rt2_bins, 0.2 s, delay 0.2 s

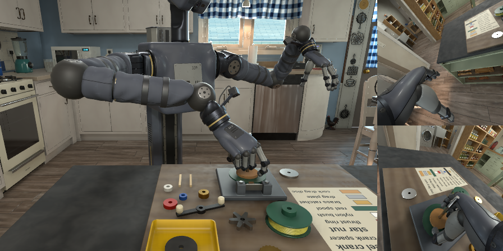R 551 -78 51, -5 29 -96, 99 17 0, 38, tips 14 11 116, 15 83 117, 7 45 63, -10 41 56, -22 42 51. L 378 425 212, 0 0 -100, -100 0 0, 96, tips 15 12 123, 21 -106 124, 4 -106 125, -13 -107 122, -28 -104 102. Base. Camera 989 -514 344, -83 49 -28, 51 86 0

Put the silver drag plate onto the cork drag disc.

0 128 127 140 128 128 128 148 128 128 128 128 129 128 128 128 132 128 128 128 129 126 130 128 128 128 128 128 128 0 128 128 128 128 128 128 128 128 128 128 128 128 128 128 128 128 128 128
